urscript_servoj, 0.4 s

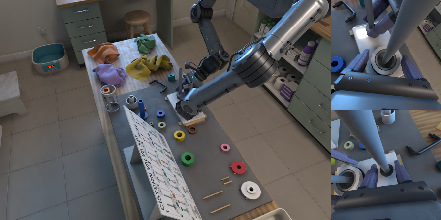R joints 18 19 -97 90 71 -58 -146, 372 -53 842, 73 -6 -68, -9 -100 0, 47. L joints 71 23 -133 76 -13 35 -147, 370 57 845, -36 -64 -68, -87 50 0, 87. Torso joints 649. Base. Camera 741 789 1697, -22 -65 -73, -94 35 -2
servoj([0.3218, 0.3296, -1.6846, 1.5694, 1.2455, -1.0145, -2.5438]) # right
rq_move(129) # right
servoj([1.2314, 0.4068, -2.3199, 1.3186, -0.2354, 0.6133, -2.5694]) # left
rq_move(20) # left
set_torso([0.649])
set_base([0.000, 0.000, 0.0000])

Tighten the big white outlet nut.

servoj([0.4532, 0.6212, -1.7191, 1.7557, 0.6021, -0.7448, -2.3197]) # right
servoj([1.0818, 0.6403, -2.1514, 1.5669, -0.0784, 0.1857, -2.3435]) # left
set_base([0.000, 0.000, 0.0002])
